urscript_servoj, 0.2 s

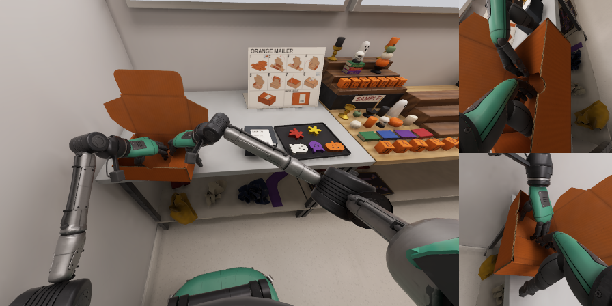R joints 56 20 -58 94 48 -60 -2, 523 77 850, 12 9 -99, 51 85 13, 96, tips 15 -12 123, 21 106 124, 5 107 125, -13 106 122, -27 103 103. L joints 25 15 -1 101 39 -83 -59, 549 204 818, 26 12 -96, -47 88 -1, 66, tips 16 -7 124, 21 -89 125, 4 -87 126, -12 -88 122, -27 -90 109. Torso joints 229. Base. Head -9 40. Camera 142 -15 1279, 66 -12 -74, -15 -99 2
servoj([0.9699, 0.3425, -1.0089, 1.6442, 0.8395, -1.0402, -0.0268]) # right
rq_move(0) # right
set_thumb([0.015, -0.012, 0.123]) # right
set_index([0.021, 0.106, 0.124]) # right
set_middle([0.005, 0.107, 0.125]) # right
set_ring([-0.013, 0.106, 0.122]) # right
set_little([-0.027, 0.103, 0.103]) # right
servoj([0.4284, 0.2540, -0.0168, 1.7657, 0.6884, -1.4509, -1.0260]) # left
rq_move(81) # left
set_thumb([0.016, -0.007, 0.124]) # left
set_index([0.021, -0.089, 0.125]) # left
set_middle([0.004, -0.087, 0.126]) # left
set_ring([-0.012, -0.088, 0.122]) # left
set_little([-0.027, -0.090, 0.109]) # left
set_torso([0.229])
set_base([0.000, 0.000, 0.0000])
set_head([-0.1568, 0.6943])

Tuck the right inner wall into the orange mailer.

servoj([1.0125, 0.3354, -1.0587, 1.6149, 0.8165, -1.0429, -0.1362]) # right
set_thumb([0.015, -0.012, 0.124]) # right
set_index([0.022, 0.106, 0.124]) # right
set_middle([0.004, 0.106, 0.126]) # right
set_ring([-0.013, 0.106, 0.121]) # right
set_little([-0.028, 0.105, 0.102]) # right
servoj([0.4256, 0.2572, -0.0226, 1.7395, 0.6879, -1.4485, -1.0440]) # left
rq_move(79) # left
set_thumb([0.016, -0.004, 0.125]) # left
set_index([0.025, -0.083, 0.126]) # left
set_little([-0.028, -0.089, 0.109]) # left
set_base([0.000, 0.000, 0.0004])
